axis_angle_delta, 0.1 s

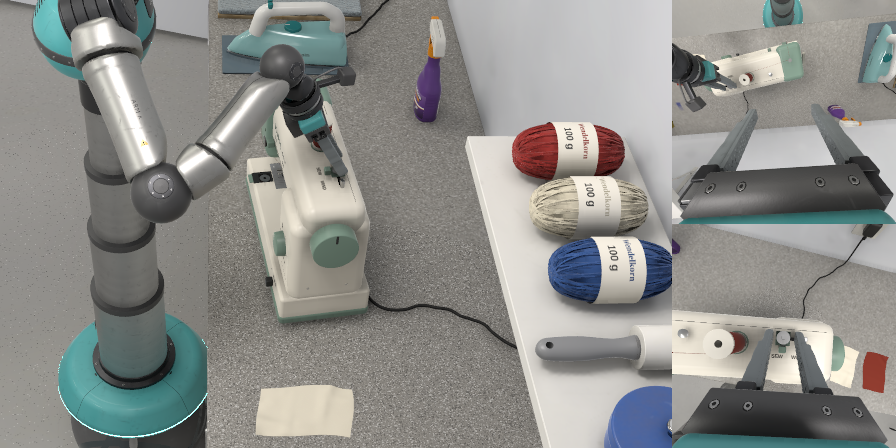R 401 -225 314, 45 5 -89, 13 -99 1, 31. L 400 -26 571, 0 0 -100, 0 100 0, 80. Camera 197 -1517 1472, 11 70 -71, 99 -8 8

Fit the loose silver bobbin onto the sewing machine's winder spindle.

right position: -0.9 -0.1 2.5; gripper: 5.0
left position: 0.0 0.0 0.0
